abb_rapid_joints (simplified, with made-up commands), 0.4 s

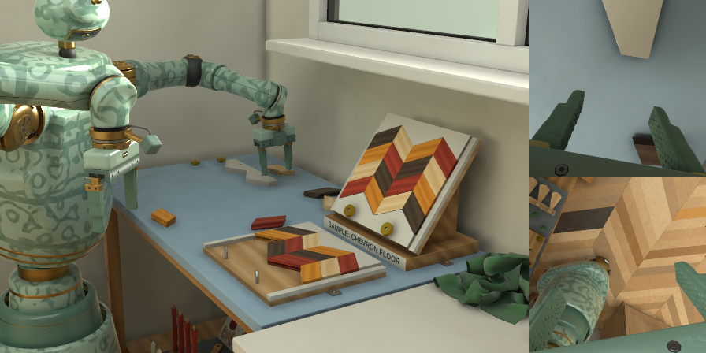R joints -4 115 21 118 142 -98 64, 416 -382 216, 0 0 -100, 0 -100 0, 110. L joints 100 78 -97 103 112 -94 6, 474 461 69, 6 5 -100, 73 67 8, 66. Torso joints 232. Base. Camera 983 -1420 628, -27 92 -29, 96 28 0
T_ROB_R: MoveAbsJ [-3.5,114.7,20.6,118.1,142.0,-97.7,64.0], v10, fine, tool0;
T_ROB_R: g_MoveTo 110.0;
T_ROB_L: MoveAbsJ [100.4,78.4,-97.0,102.6,111.7,-94.4,6.1], v10, fine, tool0;
T_ROB_L: g_MoveTo 65.7;
Set_torso [232.1];
Set_base [0.0,0.0,0.0];

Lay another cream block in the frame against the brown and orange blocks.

T_ROB_R: MoveAbsJ [-3.6,114.8,20.6,118.0,142.0,-97.6,64.0], v10, fine, tool0;
T_ROB_L: MoveAbsJ [98.1,84.5,-94.5,89.6,116.4,-94.7,-7.8], v300, fine, tool0;
Set_base [0.1,0.0,0.0];
